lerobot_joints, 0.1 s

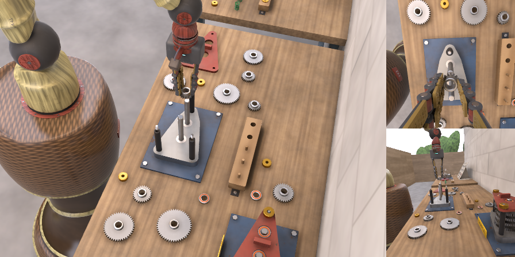R joints 5 -10 32 116 -1 42 -75, 421 -38 1048, 0 -1 -100, 94 -34 0, 25. Torso joints 263. Camera 386 -898 2018, 4 59 -80, 100 -6 0
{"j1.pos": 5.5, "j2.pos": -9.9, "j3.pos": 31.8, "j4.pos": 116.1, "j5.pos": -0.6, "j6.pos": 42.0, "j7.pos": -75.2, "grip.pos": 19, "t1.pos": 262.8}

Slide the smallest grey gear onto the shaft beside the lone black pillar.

{"j1.pos": 4.9, "j2.pos": -8.7, "j3.pos": 33.4, "j4.pos": 116.2, "j5.pos": 0.3, "j6.pos": 38.8, "j7.pos": -75.3, "grip.pos": 12, "t1.pos": 262.8}
